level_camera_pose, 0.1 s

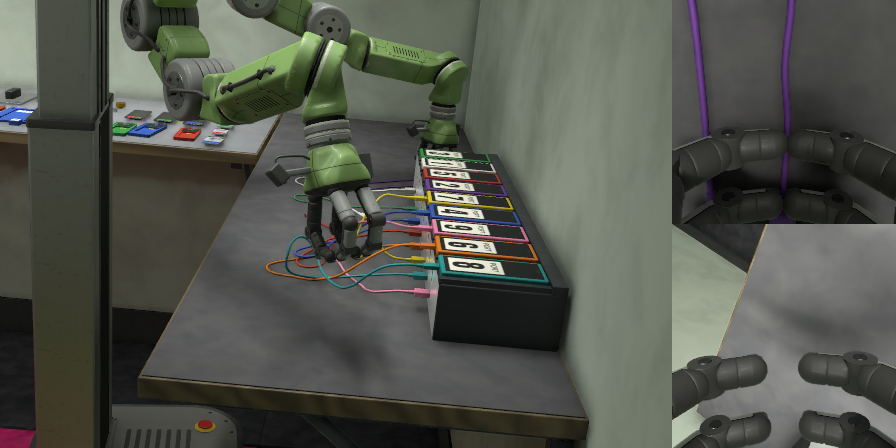R 49 394 1048, 24 91 -33, -40 40 82, 15, tips 18 -16 130, 18 16 131, -18 16 131, -18 -15 130. L 272 525 1971, -1 100 0, -45 0 89, 0, tips 19 8 131, 18 -6 131, -18 -8 130, -18 8 130. Base. Camera 523, 3 31 95, 100 -8 0
R512598512524591467460540582015t500500500i500500500m500500500r500500500 L568631743499600500455500589000t500500500i500500500m500500500r500500500 B500500500

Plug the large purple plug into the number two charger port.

R512598512524591467460540582016m500501500r500499500 Lt500496497i500507496m500506498r500494498
